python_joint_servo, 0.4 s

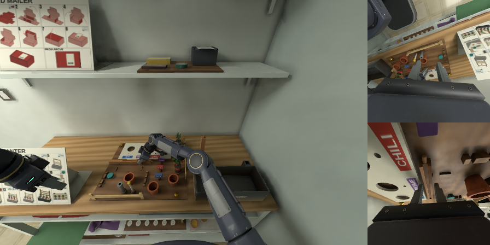R joints -24 90 35 32 -26 55 -54, 575 283 44, -1 57 -82, -100 -1 1, 29. L joints -15 -24 -31 101 -22 83 -43, 274 418 321, 23 -11 -97, 42 91 0, 40. Torso joints 548. Base. Camera 60 2 718, 81 -1 -59, -1 -100 0
right.servo_j([-0.414, 1.569, 0.617, 0.550, -0.457, 0.968, -0.939])
right.gripper.move(0.029)
left.servo_j([-0.268, -0.427, -0.548, 1.760, -0.380, 1.454, -0.755])
left.gripper.move(0.040)
torso.move(0.548)
base.move(0.000, 0.000, 0.000)

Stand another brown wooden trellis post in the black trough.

right.servo_j([-0.405, 1.559, 0.608, 0.606, -0.461, 0.926, -0.922])
